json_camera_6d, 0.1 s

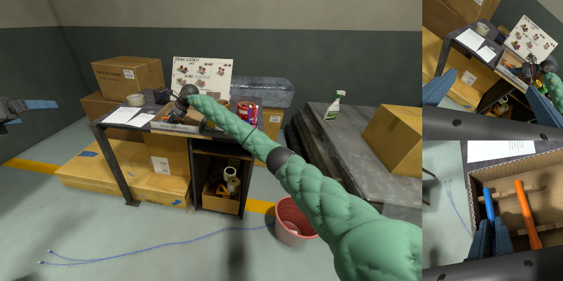R -225 -101 908, -60 57 56, 20 -57 80, 11. L -457 -71 434, 8 -23 97, 94 -29 -14, 110. Base. Camera 486, 0 -81 -59
{"right": {"position": [-0.225, -0.101, 0.908], "rotation": [-0.771, -0.593, -0.230, 0.202, -0.571, 0.796], "gripper": 0.011}, "left": {"position": [-0.457, -0.071, 0.434], "rotation": [-0.318, -0.927, -0.199, 0.945, -0.293, -0.145], "gripper": 0.110}, "base": [0.000, 0.000, 0.000]}

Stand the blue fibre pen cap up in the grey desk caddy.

{"right": {"position": [-0.224, -0.116, 0.898], "rotation": [-0.775, -0.586, -0.235, 0.197, -0.578, 0.792], "gripper": 0.000}, "left": {"position": [-0.457, -0.071, 0.434], "rotation": [-0.317, -0.927, -0.200, 0.945, -0.292, -0.144], "gripper": 0.110}, "base": [0.000, 0.000, 0.000]}
